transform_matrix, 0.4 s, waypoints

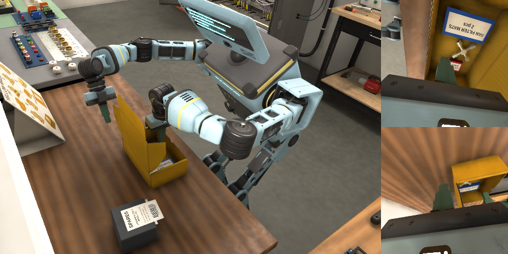R 651 -135 930, -3 50 -86, -100 -4 1, 0. L 501 30 897, 0 -6 -100, 100 4 -1, 0. Base. Camera 904 826 1688, -43 -64 -63, -85 52 5
right matrix: 0.025 -0.999 -0.031 0.651 -0.864 -0.037 0.502 -0.135 -0.502 0.014 -0.864 0.930; gripper: 0.000
left matrix: -0.039 0.999 -0.004 0.501 0.997 0.038 -0.060 0.030 -0.060 -0.007 -0.998 0.897; gripper: 0.000
base: 0.000 0.000 0.000

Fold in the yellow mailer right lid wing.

right matrix: 0.025 -0.999 -0.028 0.650 -0.864 -0.036 0.503 -0.134 -0.504 0.012 -0.864 0.932
left matrix: -0.030 1.000 0.003 0.500 0.997 0.030 -0.068 0.031 -0.068 0.001 -0.998 0.816
